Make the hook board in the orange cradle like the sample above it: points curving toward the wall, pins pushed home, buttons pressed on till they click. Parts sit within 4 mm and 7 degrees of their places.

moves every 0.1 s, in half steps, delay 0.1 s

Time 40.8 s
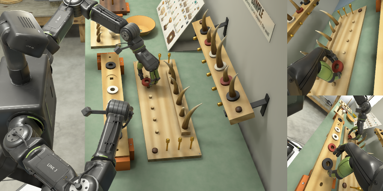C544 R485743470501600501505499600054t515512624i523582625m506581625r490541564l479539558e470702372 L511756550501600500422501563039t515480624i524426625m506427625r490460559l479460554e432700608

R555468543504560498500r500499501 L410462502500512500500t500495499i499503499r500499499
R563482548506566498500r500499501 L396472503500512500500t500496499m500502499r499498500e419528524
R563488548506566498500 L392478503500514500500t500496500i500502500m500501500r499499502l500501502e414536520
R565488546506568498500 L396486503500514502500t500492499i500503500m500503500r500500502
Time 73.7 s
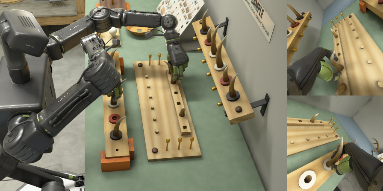C544 R479743509502600498562497422011t515533624i524561625m506558625r490543556l478542551e475676459 L541751553500600501462500593038t515479624i524427625m506427625r490460566l478461559e462707588

Rt501516494i498489496m500494497 Lt500495500i500506500m500506500
R500504496t500506499i499496499m500498499 L498500498t500489500i500512500m500512500
R500502496t500499500i500501500m500501500 Lt500489500i500512500m500512500
R498500496t500497500i500503500m500504500 L498500498t500490500i499506500m500505500
R498498496t500496500i500505500m500506500 L498500498t500497500i499505500m500505500
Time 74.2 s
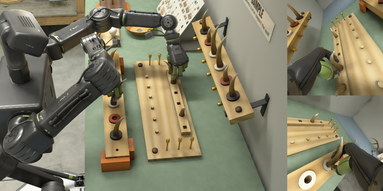C544 R479744509502600498562497422013t514531624i524561625m506558625r490543556l478542551e475676459 L541751553500600501463499593018t515470624i524437626m506437625r490460566l478461559e462707588

R498496498t500488500i500513500m500515500r500498504l500498504 L498500498t501497499i499504499m500503499
R498494498502500498500i500510500r500499503l500499503 Lt502483493i498512496m500511495r500499498l501500498
R498490498t501494500m500508500r500498506l501498506 L498502500t504468485i497517493m499516492r500500497
R498484496i500501500r500499504 L498502500t504466484i497517493m499516492r500500497l501500497
